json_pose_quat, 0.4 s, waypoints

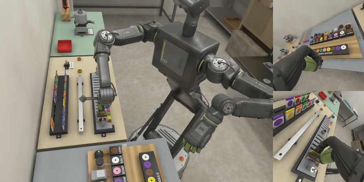R 479 -94 70, 5 8 -100, -50 -86 -9, 6, tips 14 36 125, 23 58 126, 6 58 125, -10 41 63, -21 39 57. L 382 364 206, 1 0 -100, -100 0 -1, 0, tips 15 -42 124, 24 -50 125, 6 -50 125, -10 -42 60, -22 -40 55. Base. Camera 920 558 947, -53 -51 -67, -75 66 9
{"right": {"position": [0.479, -0.094, 0.070], "rotation": [0.044, -0.965, 0.259, -0.012], "gripper": 0.006, "thumb": [0.014, 0.036, 0.125], "index": [0.023, 0.058, 0.126], "middle": [0.006, 0.058, 0.125], "ring": [-0.010, 0.041, 0.063], "little": [-0.021, 0.039, 0.057]}, "left": {"position": [0.382, 0.364, 0.206], "rotation": [0.002, -0.707, 0.708, -0.004], "gripper": 0.000, "thumb": [0.015, -0.042, 0.124], "index": [0.024, -0.050, 0.125], "middle": [0.006, -0.050, 0.125], "ring": [-0.010, -0.042, 0.060], "little": [-0.022, -0.040, 0.055]}, "base": [0.000, 0.000, 0.000]}

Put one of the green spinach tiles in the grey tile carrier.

{"right": {"position": [0.481, -0.105, 0.126], "rotation": [0.039, -0.983, 0.178, -0.010], "gripper": 0.017, "thumb": [0.015, 0.030, 0.125], "index": [0.023, 0.063, 0.126], "middle": [0.006, 0.063, 0.125], "ring": [-0.010, 0.041, 0.065], "little": [-0.021, 0.039, 0.059]}, "left": {"thumb": [0.015, -0.044, 0.123], "index": [0.023, -0.049, 0.125], "middle": [0.006, -0.049, 0.124], "little": [-0.021, -0.040, 0.055]}}
